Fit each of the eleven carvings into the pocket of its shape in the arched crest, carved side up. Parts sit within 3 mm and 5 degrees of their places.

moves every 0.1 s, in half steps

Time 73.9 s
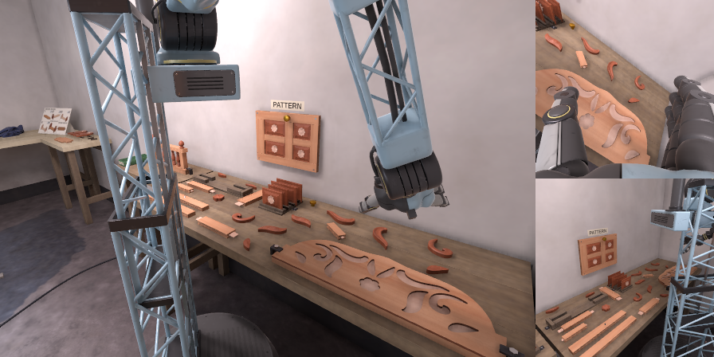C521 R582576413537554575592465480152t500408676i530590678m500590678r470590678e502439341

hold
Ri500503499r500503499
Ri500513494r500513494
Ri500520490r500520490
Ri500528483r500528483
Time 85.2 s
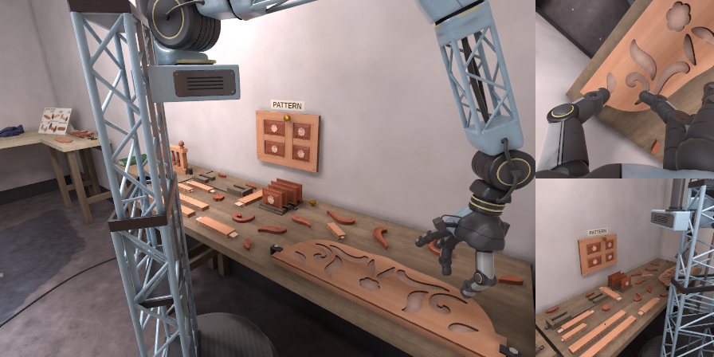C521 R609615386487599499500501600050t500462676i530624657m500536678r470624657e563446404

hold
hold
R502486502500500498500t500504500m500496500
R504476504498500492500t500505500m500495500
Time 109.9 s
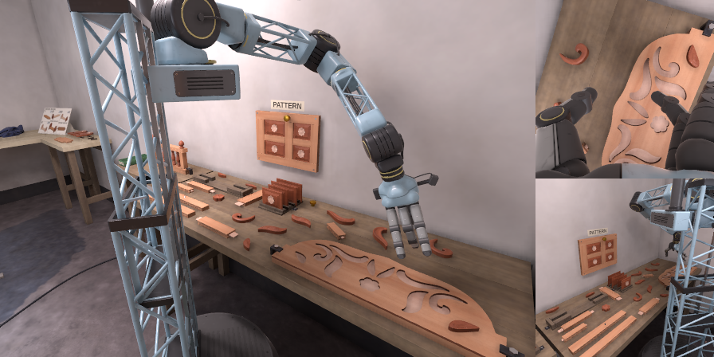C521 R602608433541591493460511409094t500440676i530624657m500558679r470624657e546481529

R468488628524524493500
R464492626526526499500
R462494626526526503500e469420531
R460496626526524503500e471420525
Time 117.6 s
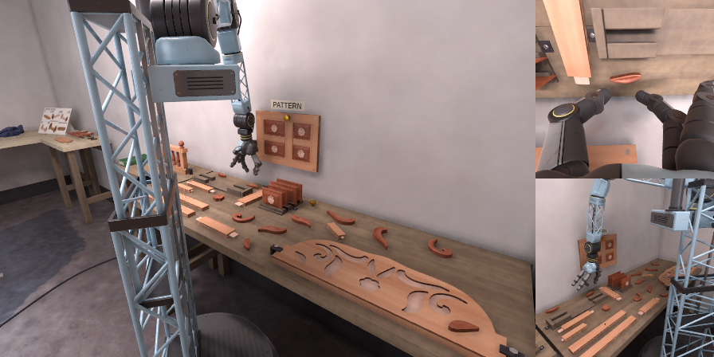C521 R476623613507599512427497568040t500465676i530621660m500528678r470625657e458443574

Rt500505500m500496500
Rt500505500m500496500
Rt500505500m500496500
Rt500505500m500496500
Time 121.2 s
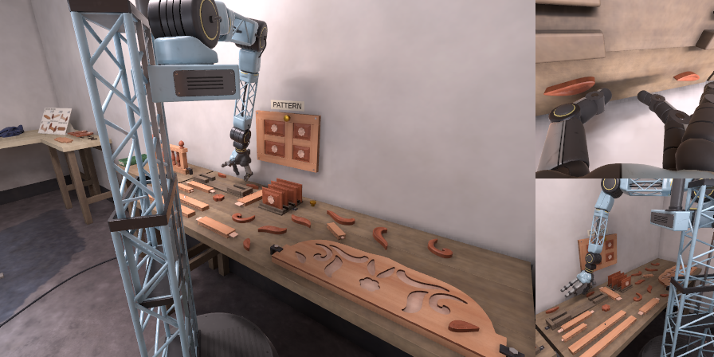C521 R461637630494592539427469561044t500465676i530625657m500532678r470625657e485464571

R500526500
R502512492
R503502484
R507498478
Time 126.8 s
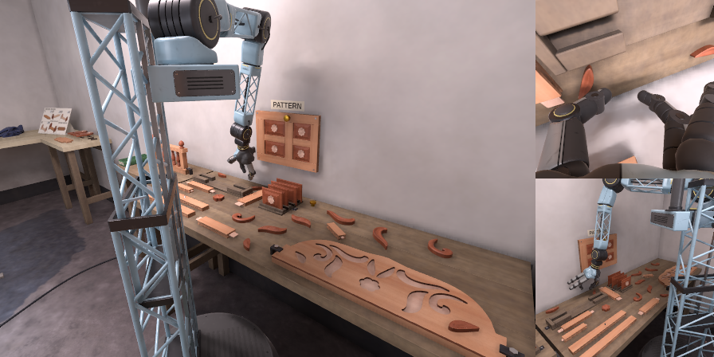C521 R470629620504592539445469577044t500465676i530625657m500533678r470625657e489455569

R504484496496502500500t500502500m500499500
R508470490490502502500t500505500m500495500
R517472479478506505500e464452504
R524486467466508510500t500505500m500495500
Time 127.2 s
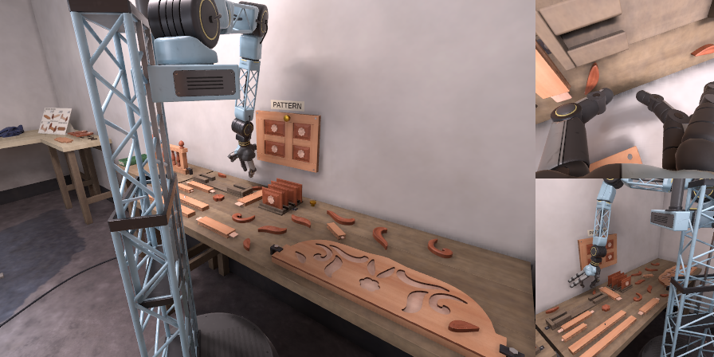C521 R471626619503594534446472580039t500468676i530625657m500530678r470625657e485448570

R528496463461510514500t500502500m500498500
R528512465459512514500t500507498i500497503m500490497r500497503
R526526467461512514500t500501500i500499500m500499500r500500499
R517534479474508509500t500504499i500499501m500494499r500499501
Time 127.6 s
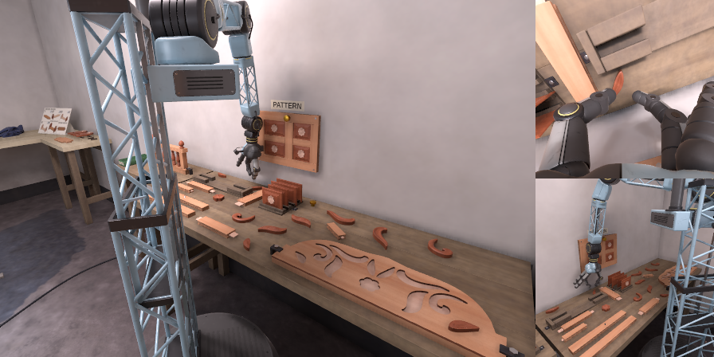C521 R478628609494600504456494590025t500473675i530624658m500522676r470623658e468449574

R510532492490504502500t500499501i500501498m500503502r500502498
R502520496i500504496r500501499
hold
R500500498i500503497r500503498
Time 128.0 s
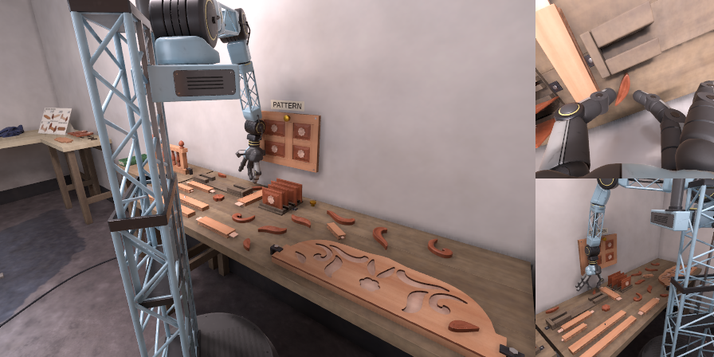C521 R479632608493600499458497590028t500473676i530621660m500524678r470622659e466454575

Rm500501500
Rr500503497
Ri500503497
R498508500
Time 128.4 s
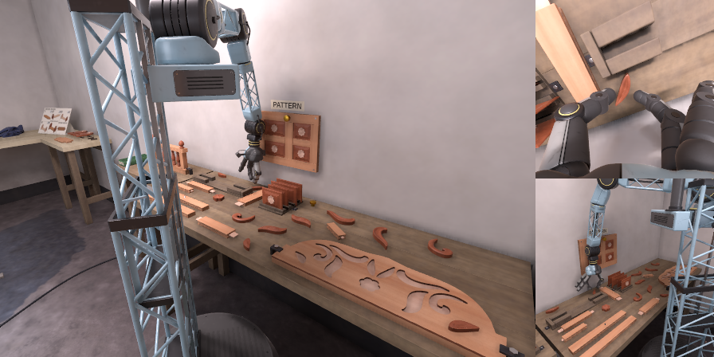C521 R479632608493600499457497590030t500473676i530620661m500526678r470625657e466454575

R498522502498498500500i500503497
R500538502i500503497
R500550504500498500500i500503497
R500548502i500503497
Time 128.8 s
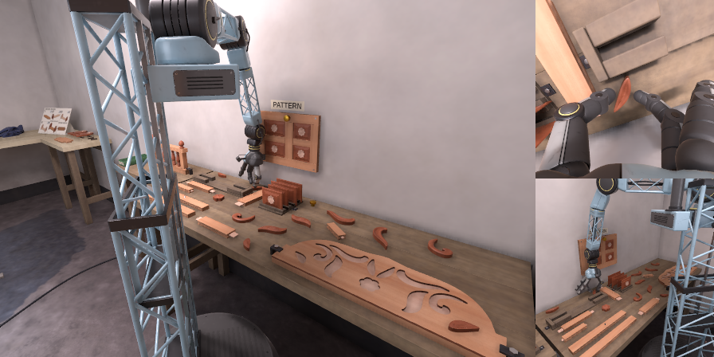C521 R479640609493600498456499590030t500473676i530618663m500526678r470625657e466462575

R500534500502498500500i500503497
R498518500
hold
hold
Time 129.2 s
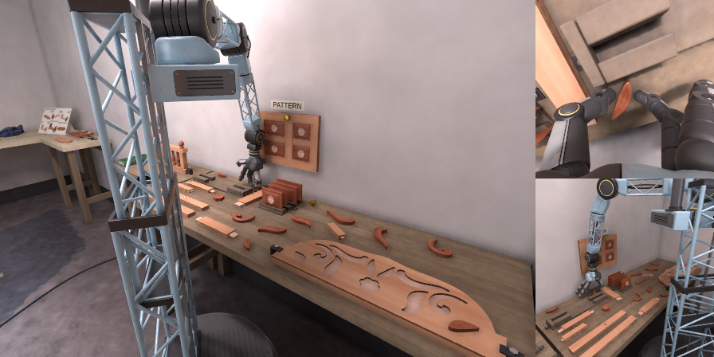C521 R479645609493600499456498590030t500473676i530616665m500526678r470625657e466466575

Ri500506495
Ri500509492m500499500
R500502500t500504500m500495500
Rt500505500m500494500
Rm500494500
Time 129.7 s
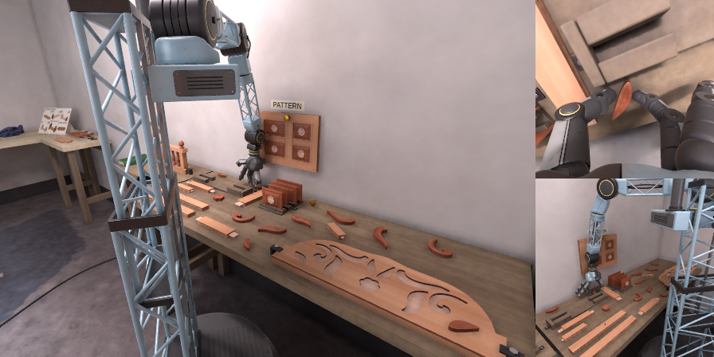C521 R479645609493600499456498590024t500474676i530619662m500522678r470625657e466466575

Rt500505500m500494500
Rt500505500m500494500
Rt500502500m500499500
Rt500503499i500504496m500495498r500498502
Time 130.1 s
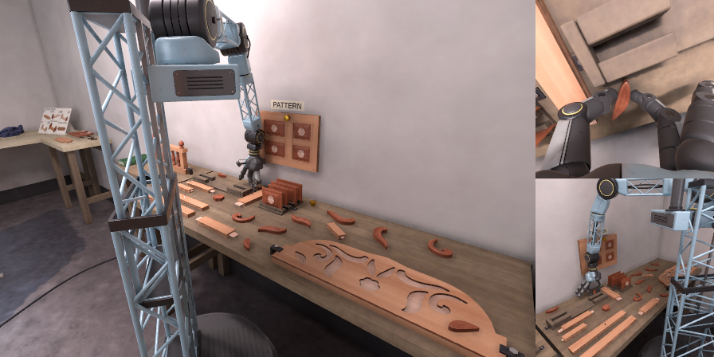C521 R479645609493600498456498590019t500476676i530620661m500519679r470625657e466466575

Rt500504498i500500499m500493497r500493506
R500488500t500505498i500498502m500492497r500493506
R500466500i500498502m500493498r500492506
R500432500i500499501r500492506
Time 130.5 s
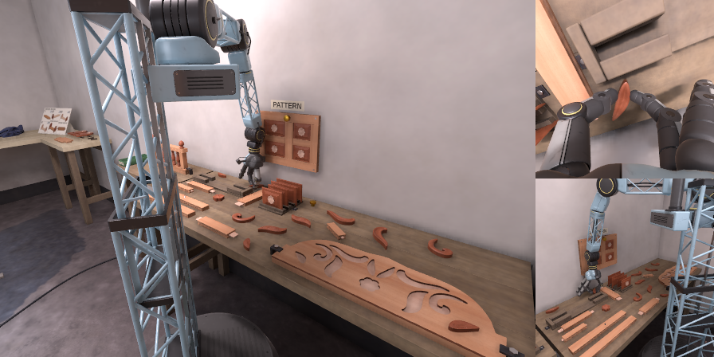C521 R479640609493600499456498590017t500477676i530616665m500517678r470617664e466463575

R500404498i500499501r500492506e486412495
R509394484506498498500r500492505e509388484
R520400461514496495500
R529420445516494495500i500499501r500496503
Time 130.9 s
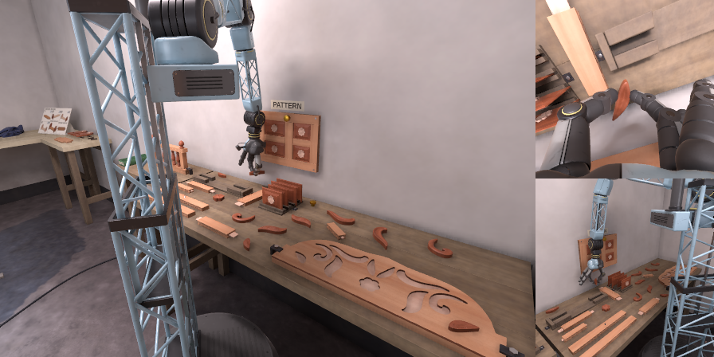C521 R480621605495600505454494589017t500477676i530615665m500517678r470608669e472440571

R533448440516492493500
R529468443516492493500
R527474445514492493500
R537474432516490491500r500501499e594478452
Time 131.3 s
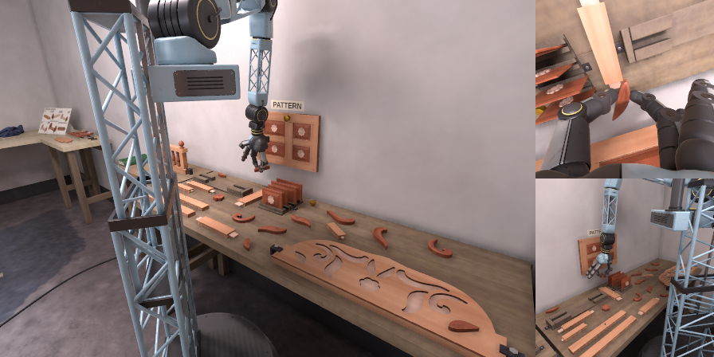C521 R488611591500598518447485584017t500477676i530613667m500517678r470607671e495429561

R546474412519488485500e596482447
R553474397521486483500e599490441
R559478387517486479500r500499500e586500448
R560486381513484477500e568508459
